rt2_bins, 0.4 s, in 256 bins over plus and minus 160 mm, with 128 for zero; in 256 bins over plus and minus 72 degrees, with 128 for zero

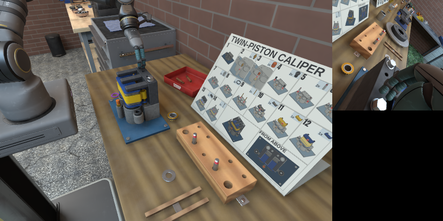R 438 -8 181, 1 0 -100, -18 -98 0, 29, tips 13 18 105, 20 60 105, 5 60 105. Base. Camera 252 -620 457, 33 72 -62, 90 -44 -3

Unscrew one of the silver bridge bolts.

0 128 128 127 127 128 71 162 128 128 128 128 128 128 128 128 128 128 128 128
